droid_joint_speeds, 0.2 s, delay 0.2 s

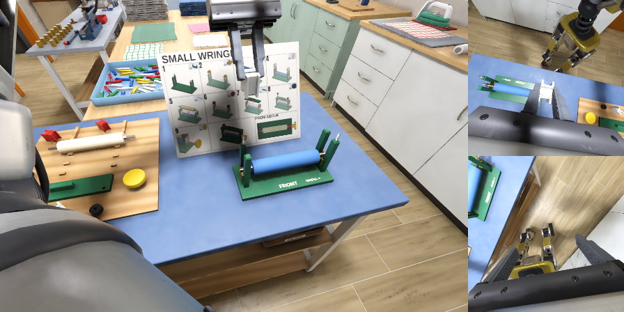R joints 129 51 -94 125 -55 97 -104, 297 -168 1189, 0 0 -100, 0 -100 0, 110. L joints -45 142 42 81 -21 94 70, 415 202 1183, -40 -41 -82, -71 70 0, 23. Torso joints 468. Base. Head 32 47. Camera 107 42 1341, 58 36 -73, 53 -85 0

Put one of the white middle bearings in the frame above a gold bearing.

[-0.03, 0.00, 0.00, 0.02, -0.03, -0.02, 0.01, 0.00, -0.01, 0.00, -0.02, 0.01, 0.00, -0.02, -0.02, 0.92, -0.093, 0.000, 0.000, 0.00, 0.00, 0.00]
